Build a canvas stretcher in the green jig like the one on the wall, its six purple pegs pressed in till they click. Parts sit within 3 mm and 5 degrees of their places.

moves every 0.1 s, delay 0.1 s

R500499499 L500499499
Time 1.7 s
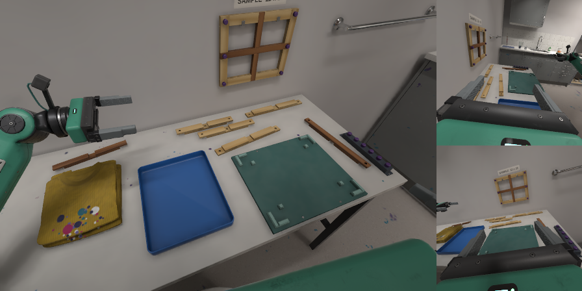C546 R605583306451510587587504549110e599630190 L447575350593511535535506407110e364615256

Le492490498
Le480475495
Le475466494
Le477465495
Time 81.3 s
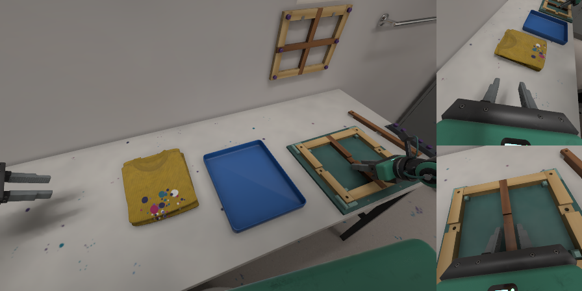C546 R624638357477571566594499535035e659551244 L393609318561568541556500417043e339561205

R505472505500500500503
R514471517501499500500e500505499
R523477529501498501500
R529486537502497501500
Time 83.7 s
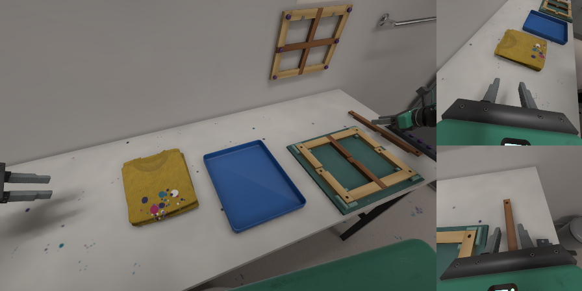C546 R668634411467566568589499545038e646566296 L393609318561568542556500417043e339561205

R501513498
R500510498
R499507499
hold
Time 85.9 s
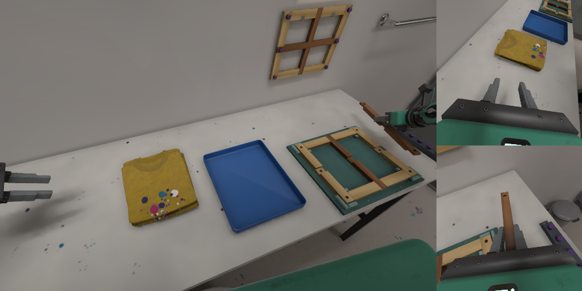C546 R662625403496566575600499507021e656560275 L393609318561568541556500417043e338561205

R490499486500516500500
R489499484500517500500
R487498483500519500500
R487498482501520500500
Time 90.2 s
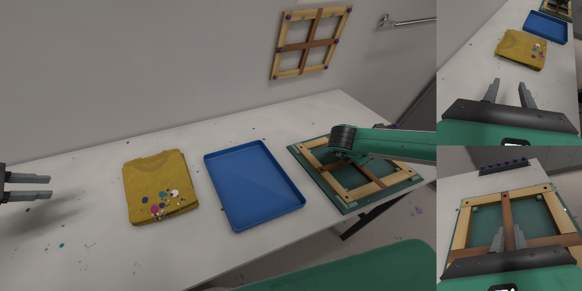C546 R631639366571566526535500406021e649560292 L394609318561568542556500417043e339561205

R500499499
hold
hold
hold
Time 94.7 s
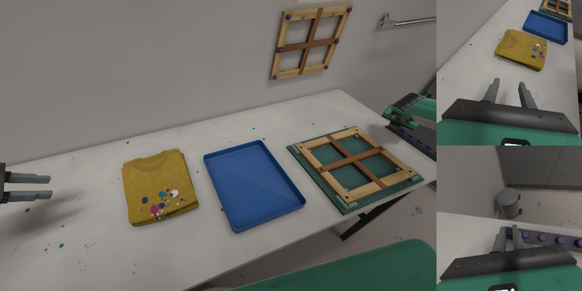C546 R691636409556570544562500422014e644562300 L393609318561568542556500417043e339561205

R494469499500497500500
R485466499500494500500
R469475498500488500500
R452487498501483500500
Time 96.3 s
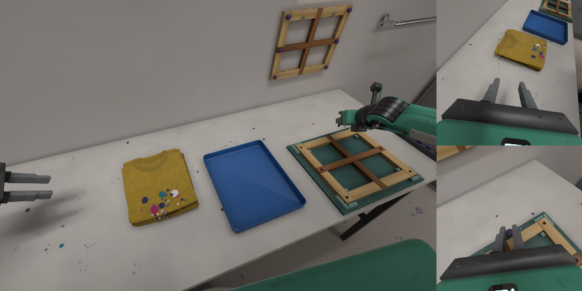C546 R616622396501570572600499500014e655559276 L393609318561568541556500417043e339561205

R448500474500487501500
R450500474500492501500
R454502476500496500500
R460505479e495498516 Le500502501
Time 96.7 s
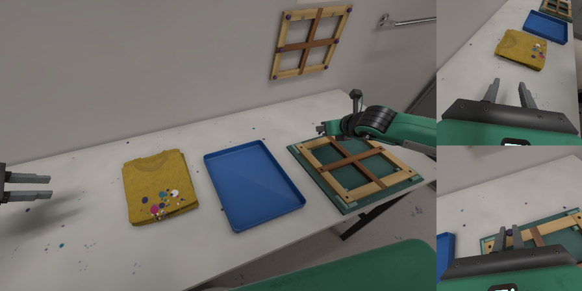C546 R592622385486570570598499520014e656559275 L393609318561568542556500417043e339561205

R472509486e496498516
R485512492e497500512
R494513495e497502508
R499508498e498501505
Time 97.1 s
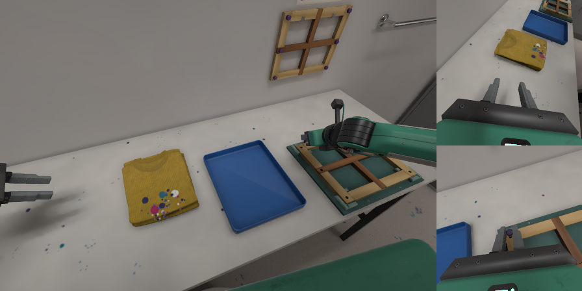C546 R580626379485570570598499522014e654559281 L394609318561568541556500417043e339562205

Re499500503
hold
hold
R500504500
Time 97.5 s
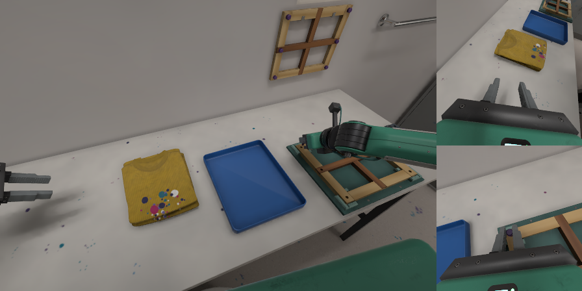C546 R579628378485570570598499522014e653559282 L393609318561568542556500417043e339562205

R500508501
R501509500
R501508499
R500507499
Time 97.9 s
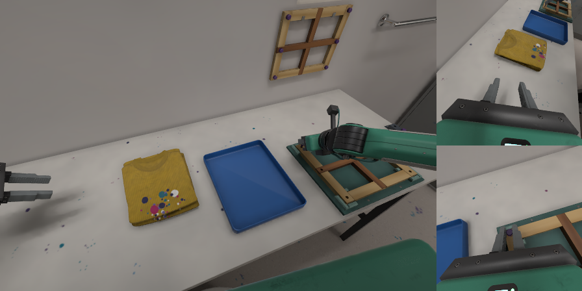C546 R579631379485570569598499522014e653560283 L393609318561568542556500417043e339562205

R500508499
R501511499
R500513499
R500514499
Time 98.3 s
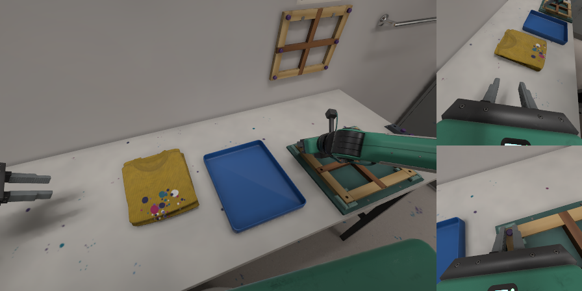C546 R579634379485570570598499522014e653560284 L393609318561568542556500417043e339562205

R501515499
R500512499
R501511499
R500506499
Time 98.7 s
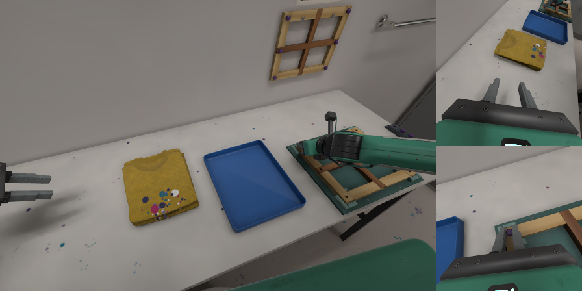C546 R580635380485569571598499522014e653561286 L394609319561568542556500417043e339562206

R500501499
R500500499
hold
hold
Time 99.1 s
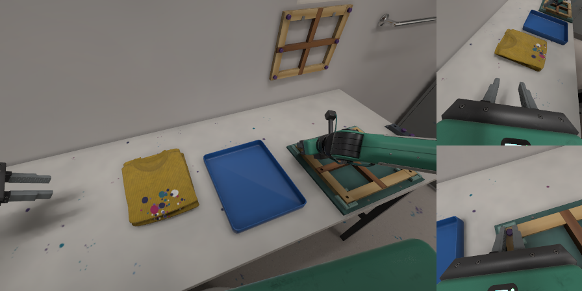C546 R579635379485570570598499522014e652561284 L393609318561568541556500417043e339562205

hold
R500499499500500500511
R500498499
hold
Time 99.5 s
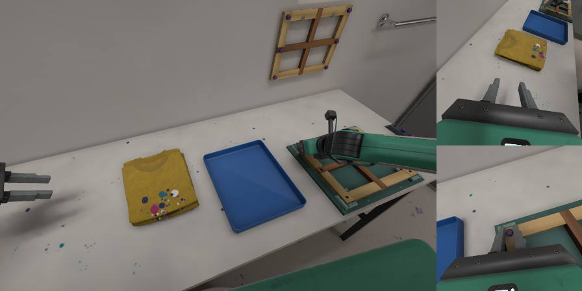C546 R579635379485570570598499522025e652561284 L393609318561568542556500417043e339562205

hold
hold
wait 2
R505487500
R513476502
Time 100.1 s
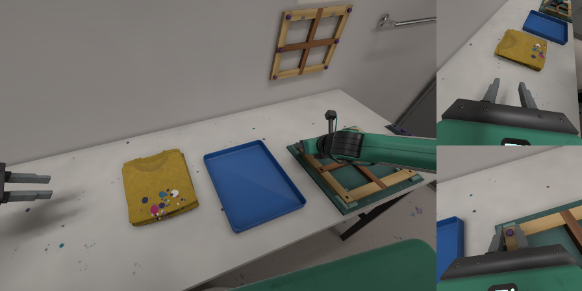C546 R579634379485570569598499522025e653560284 L393609318561568542556500417043e339562205

R527478505
R540486508
R548493509
R550496510
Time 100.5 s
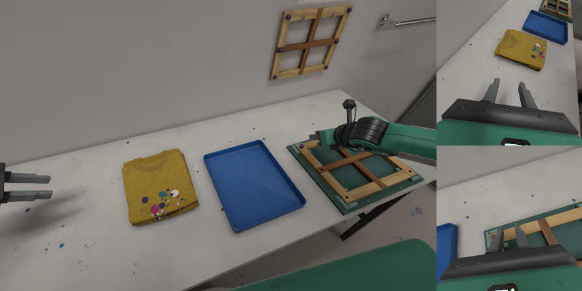C546 R593626382485570570598499521025e656560275 L393609318561568542556500417043e339562205

R550498510501500500500
R550499510
R551499510501500500500e501502488
R550498510e501502491
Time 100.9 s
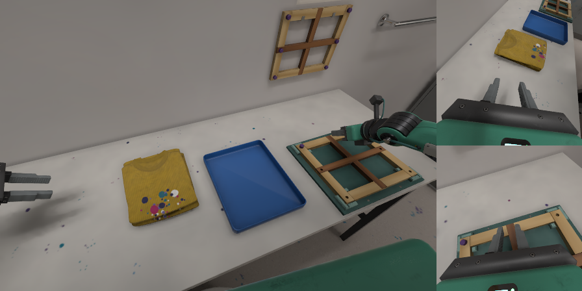C546 R615626386485570570598499521025e658559266 L393609318561568542556500417043e339562205

R549498510501500500500e500501495
R550499510e500501499
R550499510501500500500
R550498510
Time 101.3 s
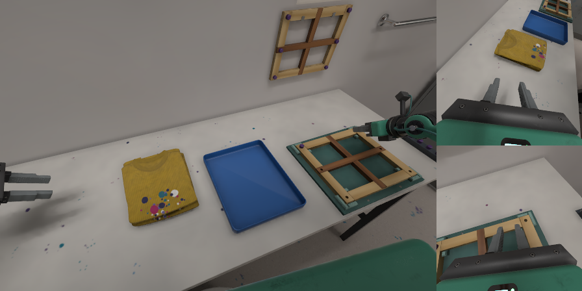C546 R638626391485569571598499521025e658560264 L393609318561568542556500417043e339562205

R549498510501500500500
R549498510
R550498510501500500500
R549499510
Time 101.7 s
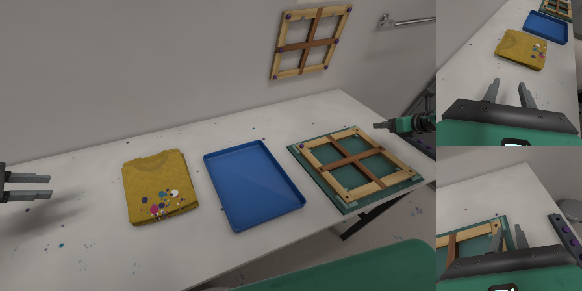C546 R660625395485568572598499521025e658560267 L393609318561568542556500417043e339562205

R549499510501500500500
R549499510
R545501509501500500500e490500534
R538503508e487501535
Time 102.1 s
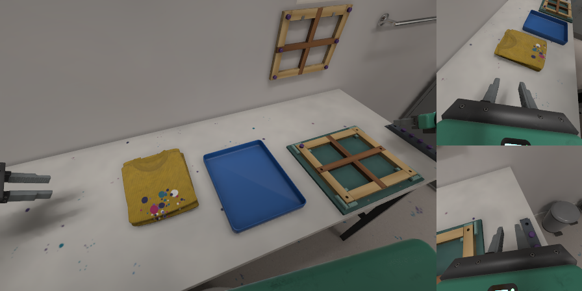C546 R682626400485568572598500521025e655560277 L393609318561568542556500417043e338562205

R527506505e488504529
R515510502
R507509500501501500500
R502507499
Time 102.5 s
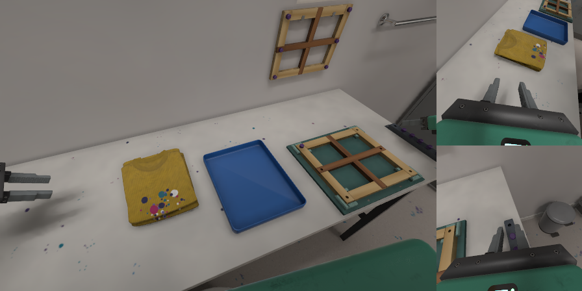C546 R692629402485567572598499521025e650561289 L393609318561568542556500417043e338562205

hold
hold
hold
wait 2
R499498499
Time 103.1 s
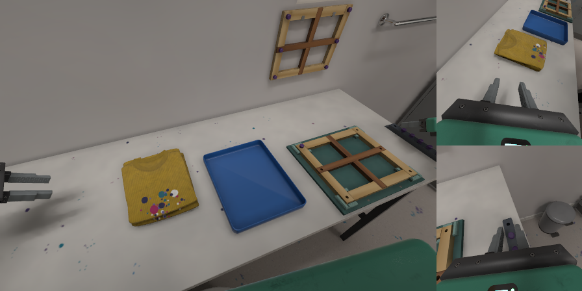C546 R692631402485567573598499521025e650562290 L393609318561568542556500417043e338562205

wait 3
R500505498
R501511498499499499500
R500511499
R499508499
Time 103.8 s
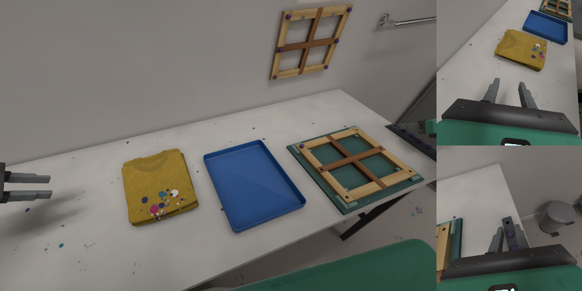C546 R693633402485567572598499521025e649564292 L393609318561568542556500417043e338562205

R500503498
R500499499
hold
R499499499500500500475
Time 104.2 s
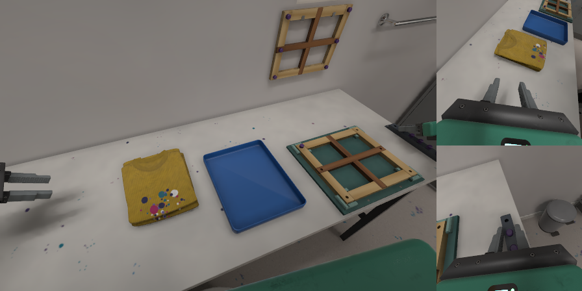C546 R693636401485568572598499522025e648565293 L393609318561568542556500417043e338562205

R499499499
hold
hold
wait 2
R499489499
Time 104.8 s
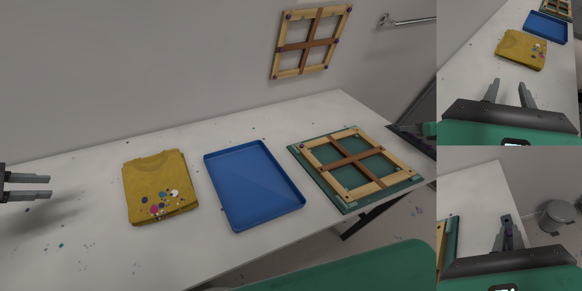C546 R693636401485568572598499522014e648565293 L393609318561568542556500417043e338562205

R499478499
R500467499
R499460498
R496453499
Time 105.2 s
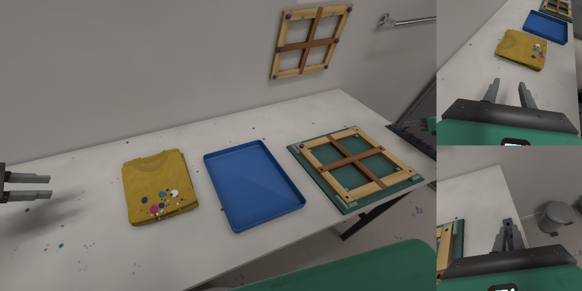C546 R692628402485568572598499522014e650561289 L393609318561568542556500417043e338562205

R490450499
R473461498
R457475498
R448487498
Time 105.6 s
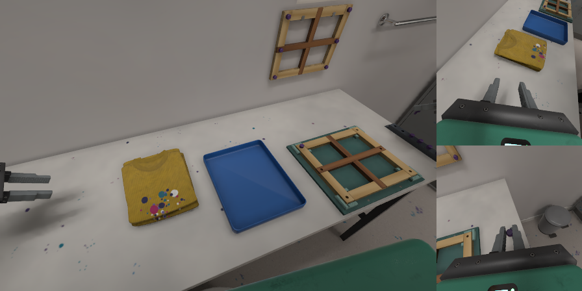C546 R687609402485568572598499521014e654557279 L393609318561568542556500417043e338562205

R445495498
R445499499
R445501499500500500500
R449510498
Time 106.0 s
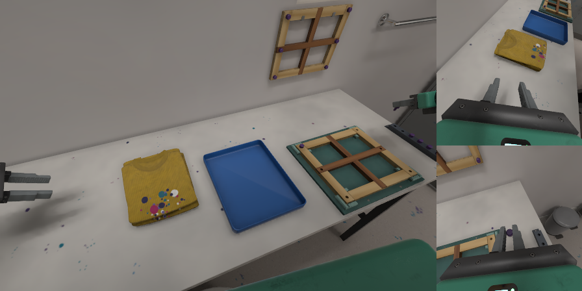C546 R663606402485567572598499521014e657559271 L393609318561568542556500417043e338562205

R455520498
R471532499
R487539499
R497534499
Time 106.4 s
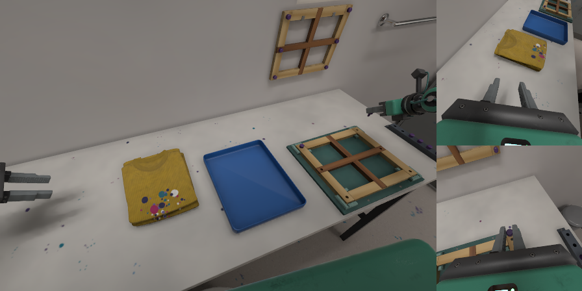C546 R645615402485567573598499521014e657559271 L393609318561568542556500417043e339562205

R500524499
R500515498
R500507499
R500502499
